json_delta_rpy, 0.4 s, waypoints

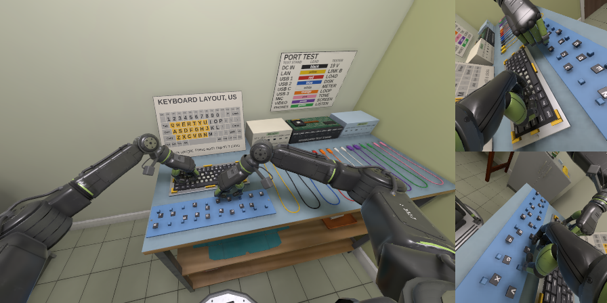R 425 -91 20, 1 -1 -100, 1 100 -1, 11, tips 17 28 107, 17 65 108, 7 43 74, -10 40 66, -22 39 60. L 535 60 15, -1 0 -100, 1 100 0, 4, tips 18 -33 107, 18 -59 108, 6 -45 63, -10 -42 56, -22 -41 51. Base. Camera 107 -18 514, 75 -16 -64, -20 -98 0

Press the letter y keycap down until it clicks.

{"right": {"position": {"x": 0.2, "y": 1.1, "z": -0.1}, "thumb": {"thumb_x": 0.0, "thumb_y": -0.2, "thumb_z": 0.2}, "index": {"index_x": -0.3, "index_y": 0.0, "index_z": 0.0}, "middle": {"middle_x": 0.0, "middle_y": 0.0, "middle_z": 0.1}, "ring": {"ring_x": -0.1, "ring_y": -0.7, "ring_z": -0.2}, "little": {"little_x": 0.2, "little_y": 0.1, "little_z": -0.2}}, "left": {"position": {"x": -0.5, "y": 2.1, "z": -0.1}, "rotation": {"roll": -0.1, "pitch": 0.0, "yaw": 0.0}, "grip": 0.00, "thumb": {"thumb_x": 0.1, "thumb_y": -5.8, "thumb_z": -3.3}, "index": {"index_x": 1.0, "index_y": 7.9, "index_z": -4.0}, "middle": {"middle_x": 0.0, "middle_y": 0.0, "middle_z": -0.1}, "ring": {"ring_x": -0.5, "ring_y": 0.4, "ring_z": 0.5}, "little": {"little_x": 0.4, "little_y": 0.0, "little_z": 0.0}}, "base": {"forward": -0.1, "left": -0.2, "turn_left": 0.0}}
